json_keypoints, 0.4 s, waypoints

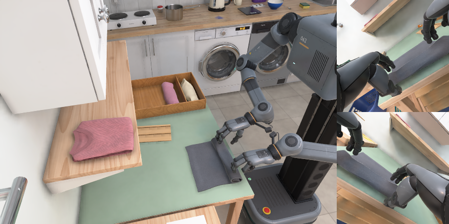R 446 25 866, 40 3 -92, 92 -1 40, 57, tips 17 10 124, 27 84 125, 6 84 125, -13 40 67. L 444 190 866, 40 -4 -92, -92 0 -40, 57, tips 17 -10 123, 27 -83 125, 6 -84 125, -13 -40 67. Base. Camera 823 735 1699, -12 -76 -64, -98 19 -5
{"right": {"points": [398.0, 22.1, 975.7, 410.1, 25.6, 850.2, 481.1, 25.1, 881.0], "thumb": [16.8, 10.0, 123.8], "index": [26.9, 83.7, 125.1], "middle": [5.6, 84.0, 124.6], "ring": [-13.1, 39.9, 66.8]}, "left": {"points": [395.9, 194.4, 976.1, 408.2, 189.5, 850.8, 478.8, 189.8, 881.3], "thumb": [16.8, -10.2, 123.5], "index": [26.9, -83.5, 124.9], "middle": [5.6, -83.7, 124.7], "ring": [-13.1, -39.8, 66.8]}, "base": [0.0, 0.0, 0.000]}

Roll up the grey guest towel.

{"right": {"points": [411.8, 22.0, 955.0, 405.7, 25.8, 826.6, 493.3, 25.2, 855.6], "thumb": [16.8, 2.4, 123.8], "index": [28.0, 90.8, 124.9], "middle": [5.6, 91.6, 124.6], "ring": [-13.3, 39.9, 66.9]}, "left": {"points": [407.6, 194.0, 955.7, 403.2, 189.4, 827.8, 488.3, 189.7, 856.3], "thumb": [16.8, -3.9, 123.5], "index": [27.0, -89.9, 124.9], "middle": [5.6, -90.1, 124.7], "ring": [-13.3, -39.8, 66.9]}, "base": [-0.2, 0.0, 0.000]}
